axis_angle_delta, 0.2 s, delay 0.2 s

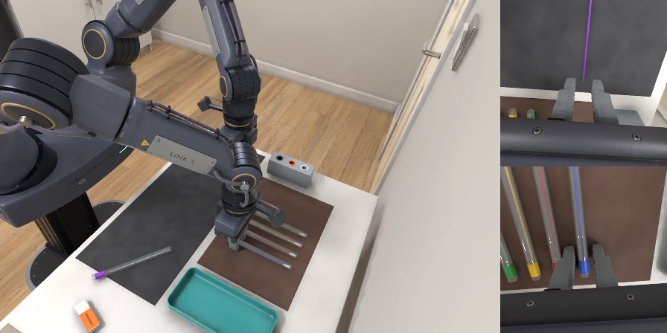R 571 -20 14, 2 0 -100, 0 -100 0, 21. L 466 158 57, 0 0 -100, 1 100 0, 19. Camera 753 -396 651, -29 65 -70, 88 46 6

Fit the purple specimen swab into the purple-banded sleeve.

right position: -4.0 -4.2 4.0; rotation: -0.03 0.03 1.00 12.4; gripper: 2.6
left position: 0.0 0.0 0.0
